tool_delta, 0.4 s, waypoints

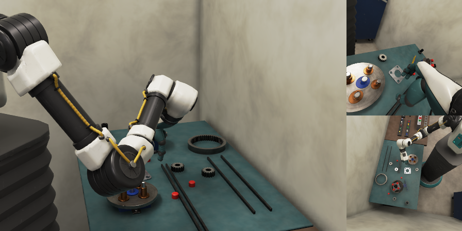R -67 527 1182, -3 100 2, -67 -3 74, 50, tips 15 14 124, 24 79 125, 6 79 125, -10 40 66, -21 39 60. Base. Camera 1491, 0 33 94, 100 1 0

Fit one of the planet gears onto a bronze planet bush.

R365535562501498554501t500500500i500500500m500500500r500500500l500500500 B500500500
